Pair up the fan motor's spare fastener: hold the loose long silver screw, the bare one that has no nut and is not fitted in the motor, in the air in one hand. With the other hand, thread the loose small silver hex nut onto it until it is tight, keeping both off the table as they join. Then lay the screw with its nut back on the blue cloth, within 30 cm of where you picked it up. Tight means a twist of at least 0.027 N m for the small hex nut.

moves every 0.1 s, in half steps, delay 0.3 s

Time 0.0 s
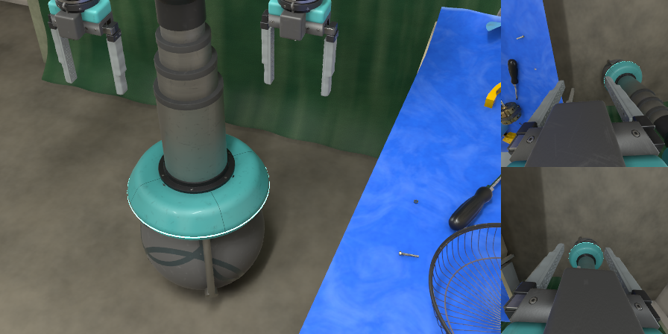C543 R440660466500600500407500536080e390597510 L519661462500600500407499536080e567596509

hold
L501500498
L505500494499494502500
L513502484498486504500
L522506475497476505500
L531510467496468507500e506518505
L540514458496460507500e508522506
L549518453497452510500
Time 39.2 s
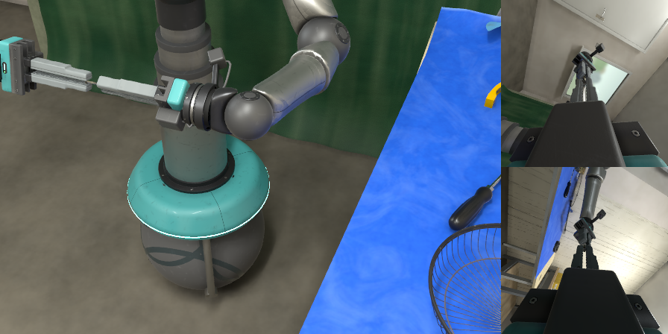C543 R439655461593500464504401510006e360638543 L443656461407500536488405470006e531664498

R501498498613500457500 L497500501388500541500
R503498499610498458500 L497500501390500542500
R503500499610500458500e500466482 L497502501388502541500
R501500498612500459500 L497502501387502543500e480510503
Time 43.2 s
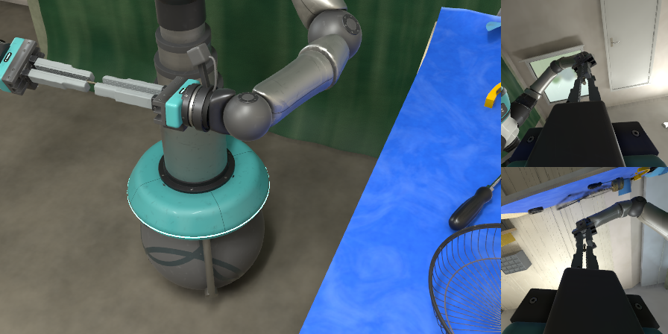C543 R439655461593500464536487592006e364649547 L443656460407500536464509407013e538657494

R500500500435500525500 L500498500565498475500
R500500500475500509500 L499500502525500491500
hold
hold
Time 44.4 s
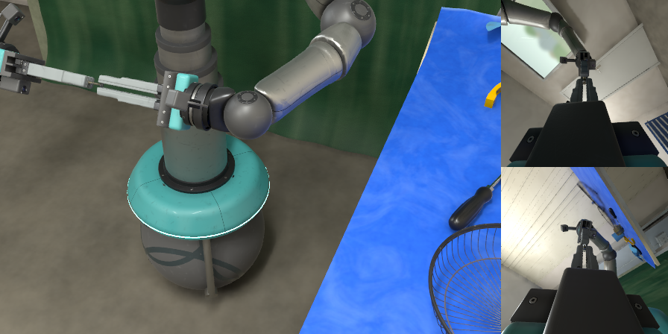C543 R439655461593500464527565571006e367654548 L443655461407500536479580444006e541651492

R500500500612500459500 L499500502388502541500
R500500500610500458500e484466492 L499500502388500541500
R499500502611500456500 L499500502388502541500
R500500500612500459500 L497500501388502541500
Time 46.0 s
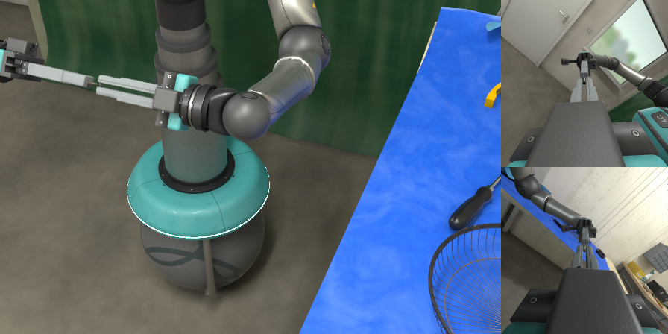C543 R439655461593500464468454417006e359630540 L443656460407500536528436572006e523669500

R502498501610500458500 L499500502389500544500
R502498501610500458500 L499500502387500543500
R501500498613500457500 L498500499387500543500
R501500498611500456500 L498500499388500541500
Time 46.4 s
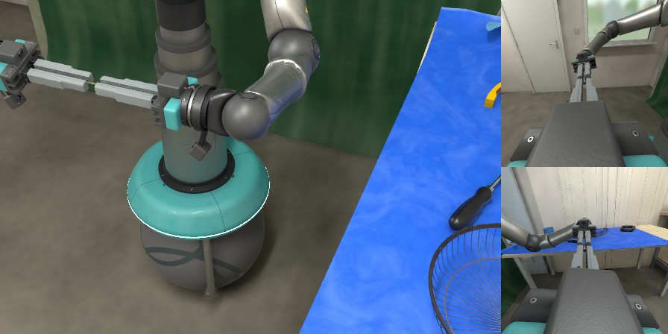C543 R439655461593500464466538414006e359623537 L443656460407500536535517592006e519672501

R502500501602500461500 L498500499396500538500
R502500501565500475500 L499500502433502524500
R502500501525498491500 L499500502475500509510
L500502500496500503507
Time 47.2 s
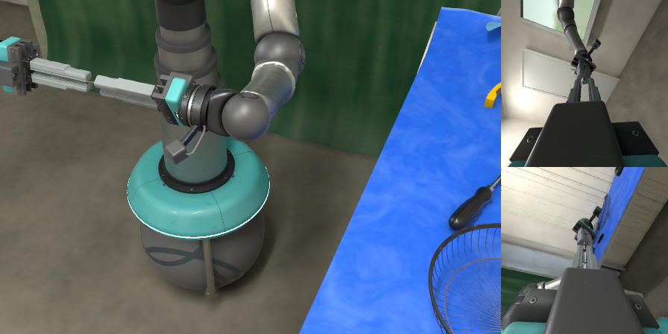C543 R439655460593500464493598481006e361617533 L443656460407500536515591538013e514673502

R500500500414500534500 L500500500587500467500
R500498500393500541500 L501500498607500459500
R500500500390500542500 L501500498610498458500
R500500500388500541500 L500500500611498456500e527492496
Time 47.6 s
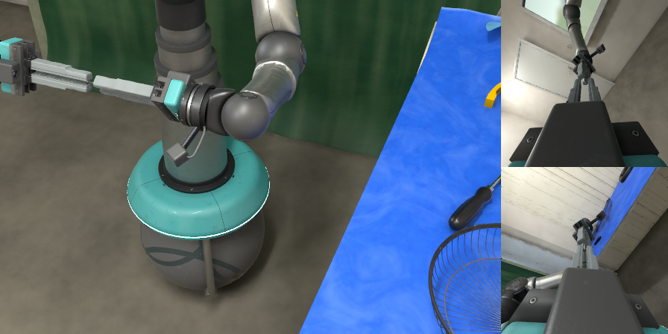C543 R439655460593500464481585451006e360619534 L443656461407500536525572565013e515673502

R499500502388500541500 L500500500613500457500
R500500500390500542500 L500498500612500459500
R500500500390500542500e498524512 L500500500612498459500
R500500500390500542500 L502500501610498458500
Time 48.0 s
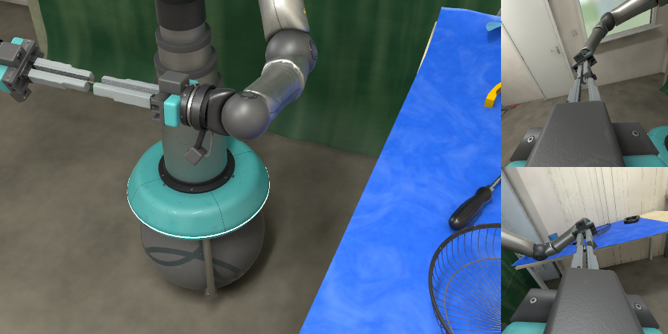C543 R439655461593500464465515408006e359626538 L443656460407500536536494593013e520671501

R500500500387500543500 L501500498613500457500
R500500500388500541500 L500498500612500459500
R500500500388500541500 L500500500612500459500
R500500500390500542500e503526511 L500500500610500458500e530480491
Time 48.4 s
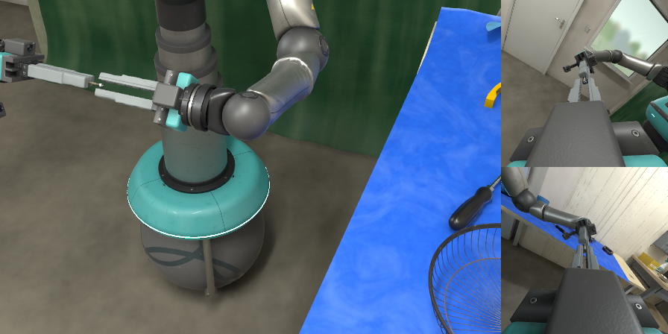C543 R439655461593500464473434430006e359631540 L443656460407500536521419555013e525669500

R500500500390500542500 L501500498611500456500
R500500500388500541500 L503498499613498457500
R500502500388500541500 L500500500612498459500
R500500500390500542500e509526509 L500500500612498459500
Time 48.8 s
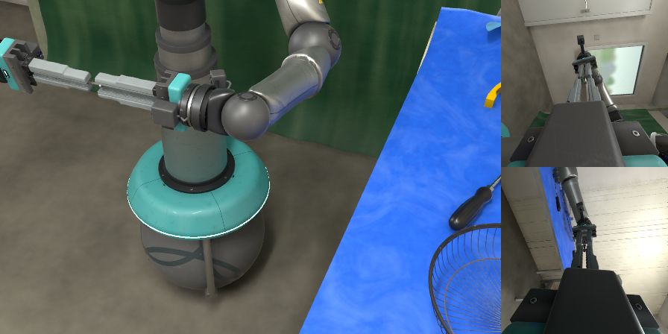C543 R439655461593500464501400502006e360638543 L443656460407500536491403478013e530665497

R500500500390500542500 L501500498612500459500
R502500501388500541500 L500500500612500459500
R500502500388500541500 L500500500612498459500
R499500497390500542500e511524506 L500498500610498458500
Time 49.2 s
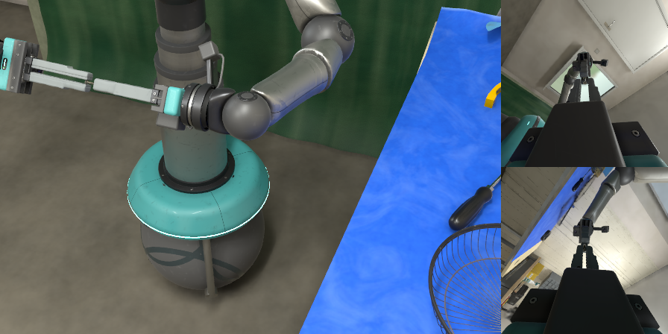C543 R439655461593500464528438573006e362644545 L443656461407500536468456416013e535660496

R501498498390500542500 L503500499610500458500
R500498500390500542500 L501500498612500459500
R500500500398500539500 L501500498604498462500
R500500500435500525500 L500500500567498476500
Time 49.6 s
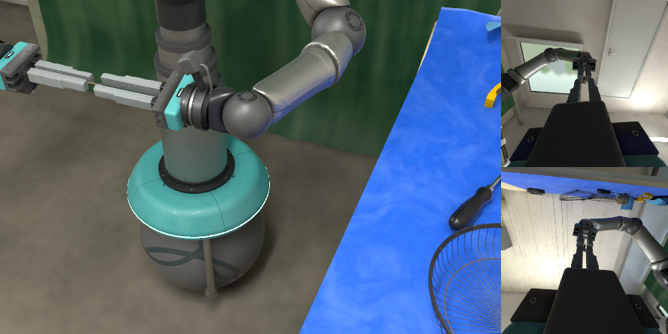C543 R439655460593500464535520591006e365650547 L443656461407500536467540415013e539656494

R500500500475500509500 L500500500525500491500
R500500500 Le504492497
hold
hold
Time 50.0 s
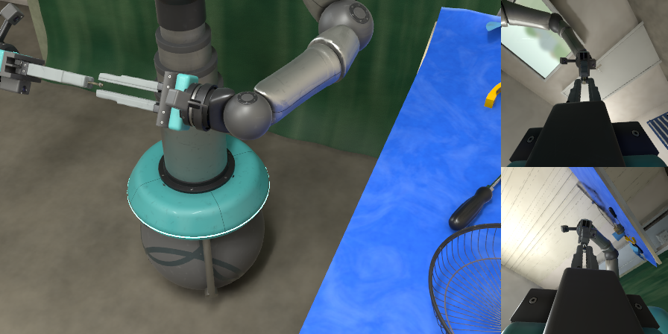C543 R439655460593500464527567569006e367654548 L443656461407500536479581446013e541653493

L500500500500500500487
hold
hold
hold
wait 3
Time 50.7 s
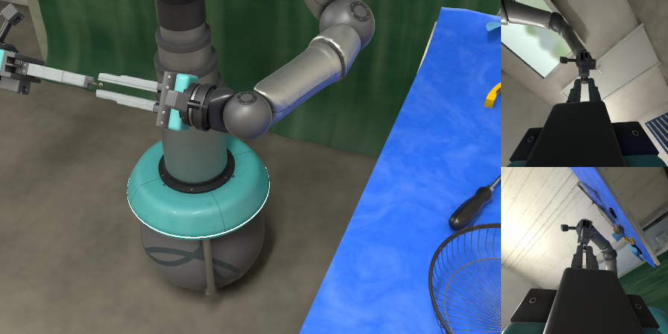C543 R439655460593500464527567569006e367654548 L443655460407500536479581446013e541652492

hold
R500500500508500497500 L500500500492500503500
R500500500545500483500 L499500502455500517500
R500500500585500467500e484474496 L499500502414500532500
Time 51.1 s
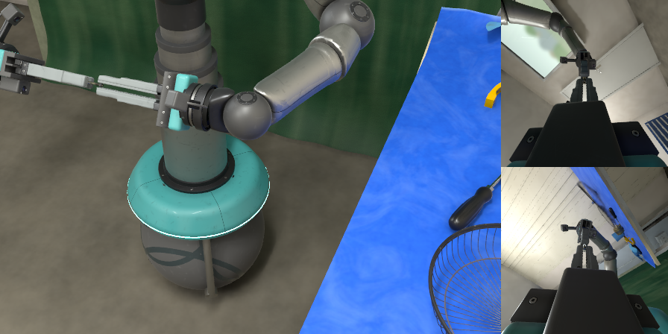C543 R439655460593500464527567569006e367654548 L443655460407500536479581446006e541652492

R500500500607500459500 L499500502393502541500
R500500500610500458500 L499500502388502541500
R500500500612500459500 L497502501388502541500
R502500501612500459500 L499500502388502541500
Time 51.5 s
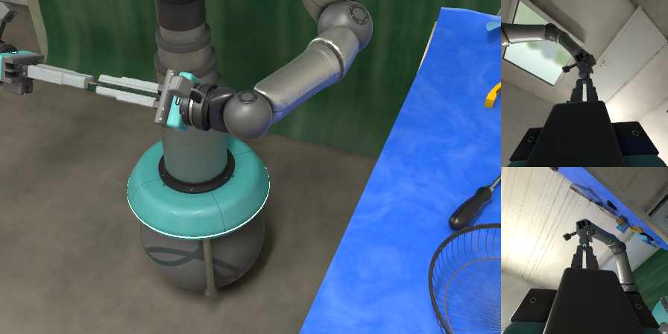C543 R439655461593500464535528590006e364650547 L443655461407500536469548418006e539655494

R502500501613500457500e487466491 L499500502387502543500
R502500501611500456500 L499500502387502543500
R500500500610500458500 L497502501390502542500
R500500500612500459500 L497502501390500542500e480518508
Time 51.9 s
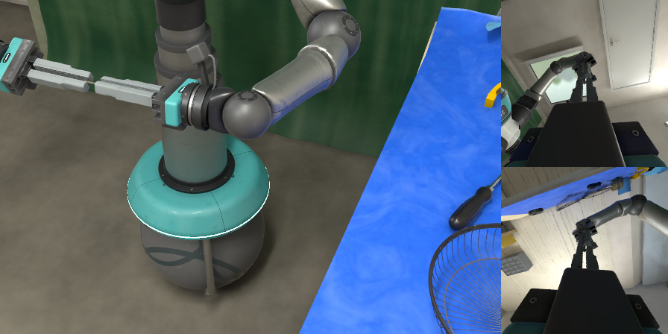C543 R439655461593500464530444577006e362644545 L443656460407500536466463413006e535661496

R500498500612500459500 L497500501388500541500
R502498501610500458500 L499500502388500541500
R503500499610500458500 L499500502387502543500
R501500498612500459500e495464484 L497502501387502543500
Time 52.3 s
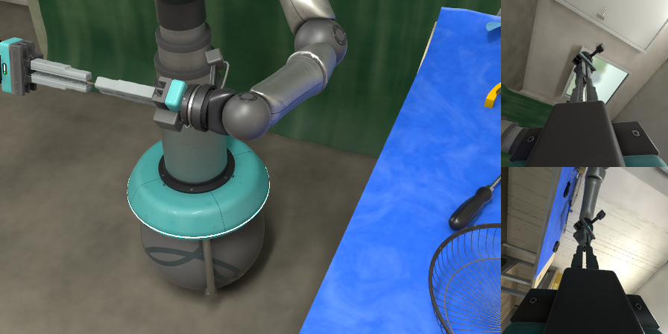C543 R439655461593500464504401510006e360638543 L443656461407500536489405470006e530665498

R501500498612500459500 L497500501388500541500
R501498498610500458500 L497500501388500541500
R502498501611500456500 L499500502388502541500
R503500499613500457500 L497502501390502542500e480508503
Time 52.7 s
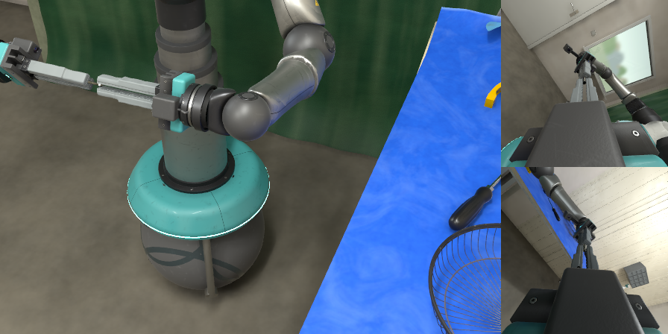C543 R439655461593500464475428435006e359631541 L443656460407500536519415549006e525669500

R501500498610500458500 L497500501389500544500
R503498499610500458500e506466480 L499500502387500543500
R502500501610500458500 L499500502388500541500
R501500498610500458500 L497500501388502541500
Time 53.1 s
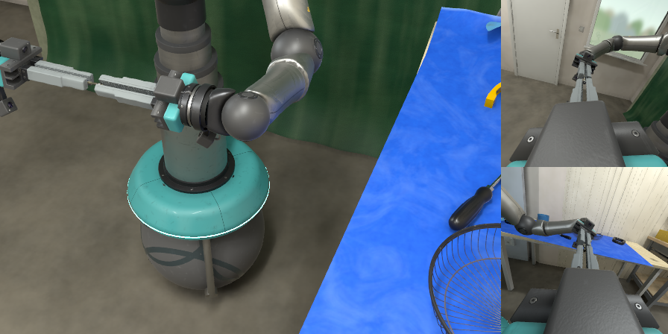C543 R439655461593500464464507407006e359625538 L443656460407500536536485592006e520671501

R501502498613500457500 L497502501387502543500
R501500498604498460500 L497500501396502540500
R502500501565498475500 L499500502434500527500
R503500499525500491500 L500498500475500509510
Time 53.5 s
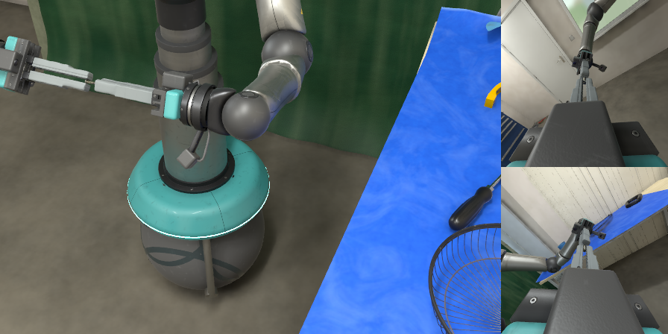C543 R439655461593500463478581445006e360619535 L443656460407500536527566570006e515672502

R502500501 L499500502495500502507
hold
hold
R500500500492500503500 L500500500508500497500
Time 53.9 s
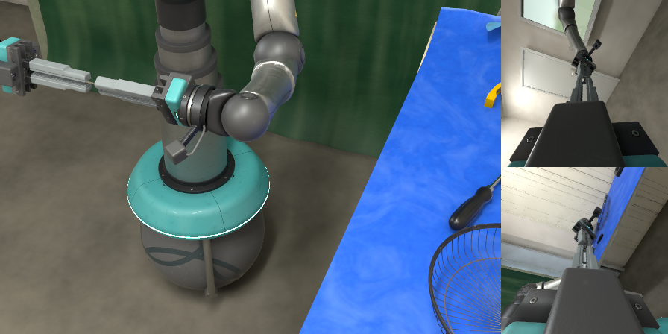C543 R439655460593500464493598481006e361617533 L442656460407500536515591538016e514673502

R500500500455500517500e498504504 L500500500548500482500
R500500500413500533500 L500500500587500467500
R500498500393500541500 L501498498607500459500
R500500500390500542500 L501500498610500458500
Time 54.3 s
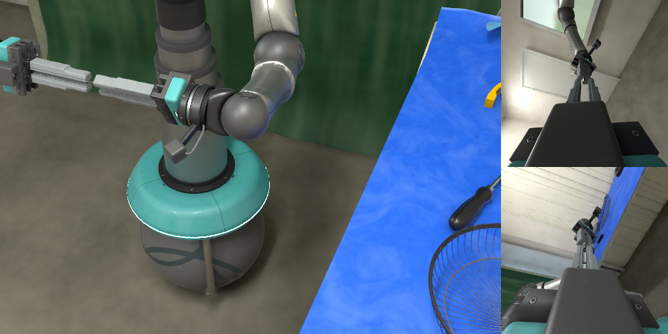C543 R439655461593500464491596475006e361618533 L442656461407500536517589543013e514673502

R500500500390500542500 L500498500610498458500
R500500500390500542500 L500500500611498456500
R500500500387500543500e498526512 L500500500613500457500e529492492
R500500500387500543500 L500500500612500459500
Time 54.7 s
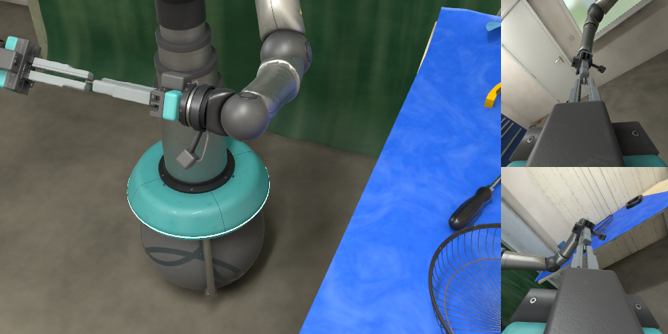C543 R439655460593500464468546417006e359624537 L442656460407500536535526590013e518671501

R502500501390500542500 L501500498612500459500
R501500503390500542500 L500498500613498457500
R500500500390500542500 L500500500611498456500
R500500500388500541500 L502500501610500458500
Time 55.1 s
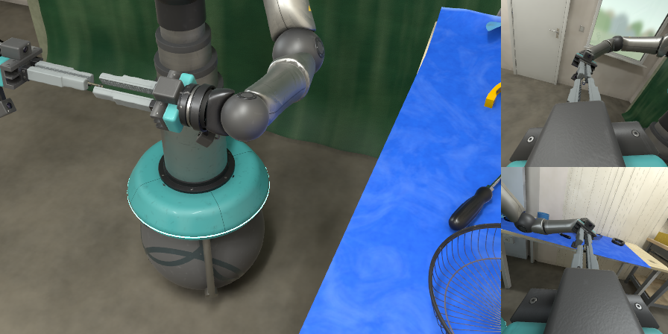C543 R439655461593500464467461414006e359630540 L442656461407500536530443577013e524669500

R500500500388500541500e504526509 L501500498612500459500
R500500500390500542500 L501500498612498459500
R500500500390500542500 L500498500612498459500
R500502500390500542500 L500498500612500459500
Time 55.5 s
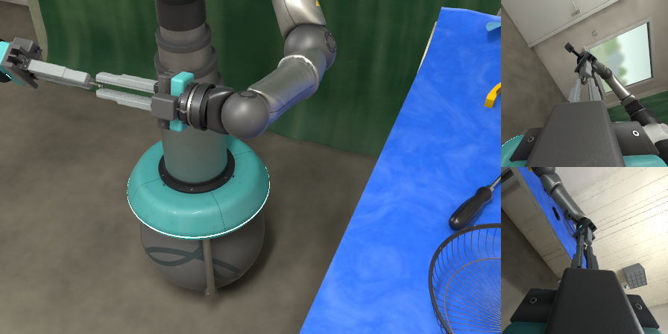C543 R439655461593500464489404472006e359636543 L442656461407500536503400509013e528666498

R498500499390500542500 L500500500612500459500
R501500498390500542500 L501500498610500458500e526472489
R500500500388500541500 L500498500610498458500
R500500500388500541500e512526506 L501500498613498457500
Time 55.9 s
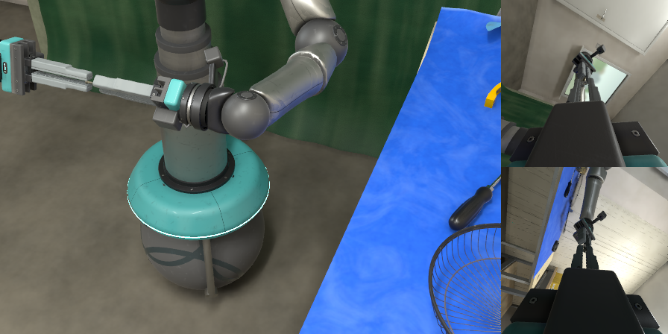C543 R439655461593500464520416550006e361643545 L442656461407500536475429434013e533663497

R500500500390500542500 L500500500612498459500
R501498498389500544500 L501500498612498459500
R500500500389500544500 L502500501612500459500
R500500500396500538500 L500500500604500462500
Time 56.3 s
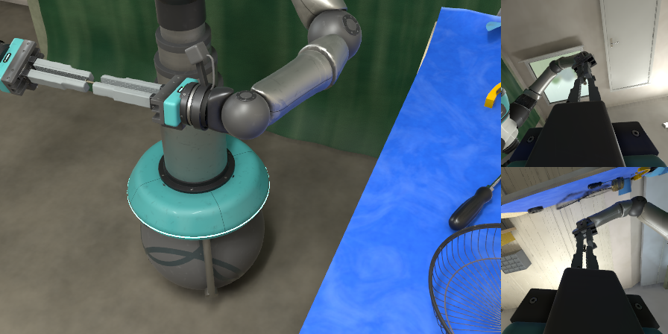C543 R439655461593500464536487592006e364649547 L442655461407500536464509407013e538657494

R500500500435500525500 L501500498565498475500
R500500500475500509500 L501500498525498491500
hold
hold
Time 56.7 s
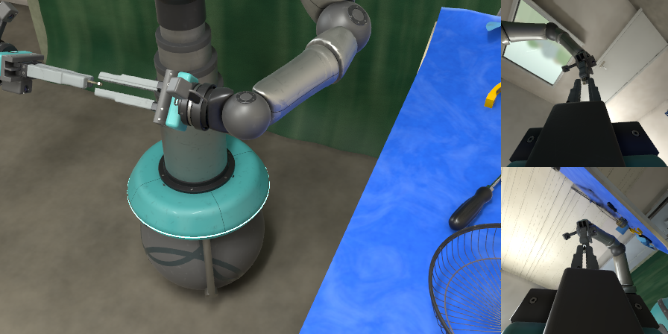C543 R439655461593500464528563572006e367654548 L442656461407500536477578442013e540652493

L499500502500500500487
hold
L500500500
hold
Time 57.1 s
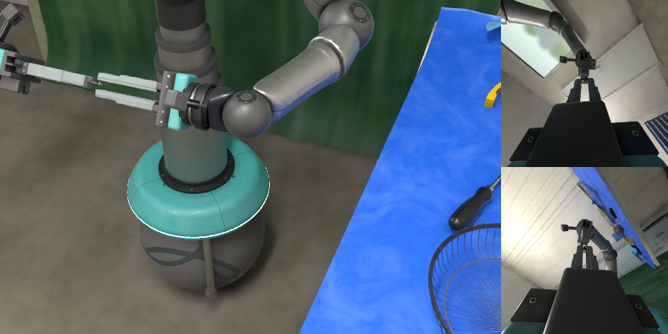C543 R439655461593500464527567569006e367655548 L442655461407500536479581446013e541652493

R500500500508500497500 L500500500491500504500
R500500500546500481500e488484496 L500500500453502516500
R502500501587500467500 L500500500414502532500
R500500500607500459500 L498500499393500541500
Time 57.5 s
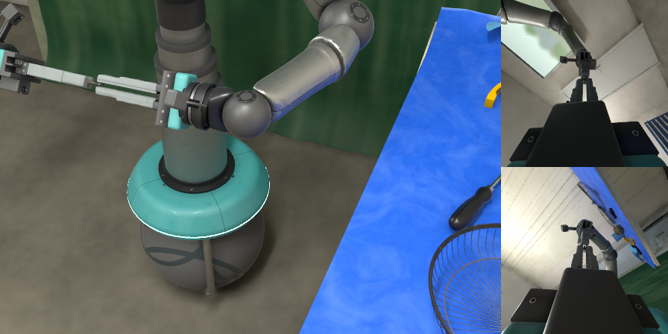C543 R439655461593500464527567569006e367654548 L442655461407500536479581445006e541653493

R502500501610500458500 L499500502388500541500e486522510
R500500500610500458500 L499500502388502541500
R500500500613500457500 L499500502388502541500
R500500500613500457500 L498502504390502542500
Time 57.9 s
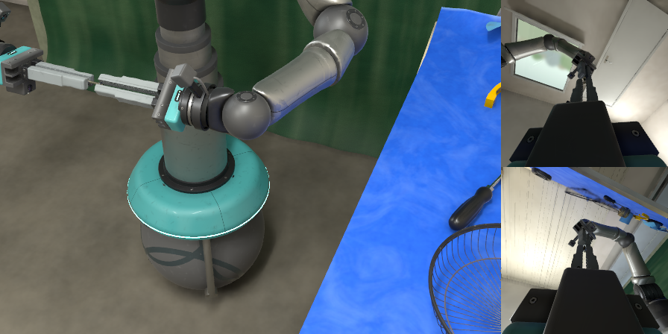C543 R439655461593500464536507593006e364649547 L442655461407499536466528410006e538657495

R500498500610500458500e488466489 L498500504387502543500
R500500500610500458500 L498502504388502541500
R501500498612500459500 L499502502388502541500
R501500498612500459500 L499502502387502543500e480516508
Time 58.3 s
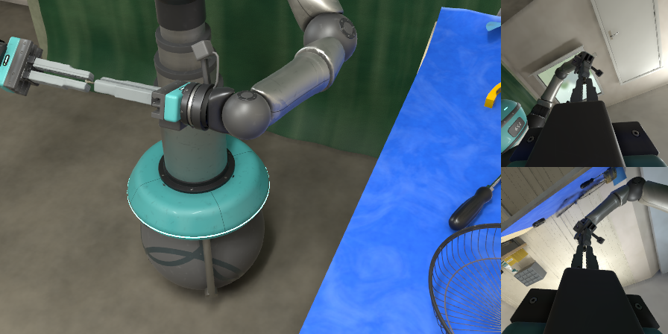C543 R439655461593500464525427564006e361642545 L443655461407500536470444422006e533663497

R501498498610500458500 L498502504388502541500
R500498500610500458500 L498502504388500541500
R500498500612500459500 L496502503387502543500
R501498498612500459500e497464485 L497502501388502541500
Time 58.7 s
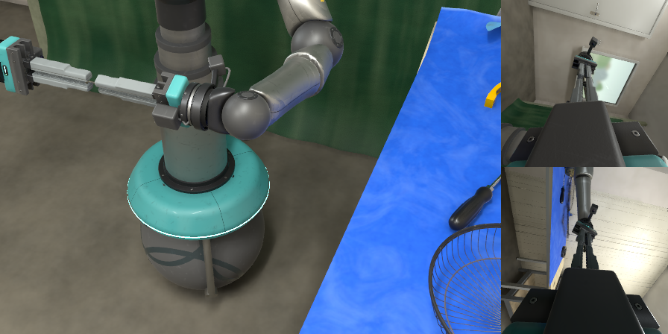C543 R439655461593500464496401490006e360636543 L443656461407500536496401490006e529666499

R501498498611500456500 L497502501388502541500
R501498498611500456500 L499502502388502541500
R501500498612500459500 L497502501390500542500
R501500498612500459500 L498500499389500544500
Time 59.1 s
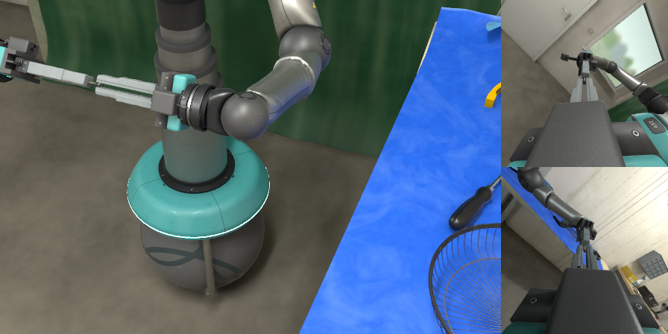C543 R439655461593500464470444422006e359630540 L442656461407500536525428565006e523670500

R503498499610500458500e504468484 L499500502387502543500
R503500499610500458500 L497500501388502541500
R503500499613500457500 L498500499387500543500
R502500501611500456500e510468480 L498500499387500543500e487504502
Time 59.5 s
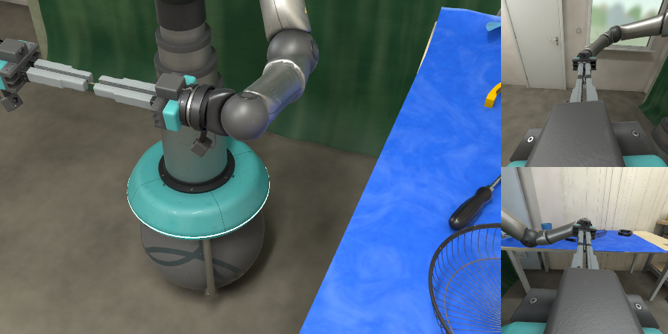C543 R439655461593500464465528411006e359624537 L442656461407500536536506593006e518672501

R502500501603498459500 L497500501396500540500
R502498501565498475500 L500500500432500526500
R502498501525500491500
hold
